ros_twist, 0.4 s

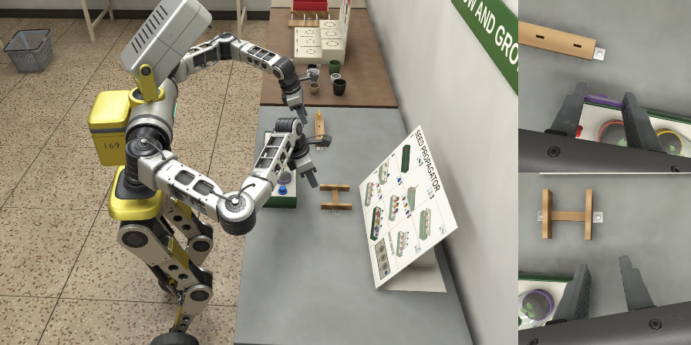R 506 -158 173, 37 4 -93, 12 -99 0, 32. L 536 196 153, 37 -5 -93, -13 -99 0, 39. Base. Camera 292 -1135 1065, 4 75 -66, 100 -7 -2

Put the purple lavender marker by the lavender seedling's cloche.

right_twist: {linear: {x: 0.000, y: 0.000, z: 0.000}, angular: {x: 0.00, y: 0.00, z: 0.00}}
right_gripper: {position: 0.032}
left_twist: {linear: {x: -0.135, y: -0.179, z: 0.086}, angular: {x: 0.00, y: 0.00, z: 0.00}}
left_gripper: {position: 0.033}
cmd_vel: {linear: {x: 0.000, y: 0.000}, angular: {z: 0.000}}
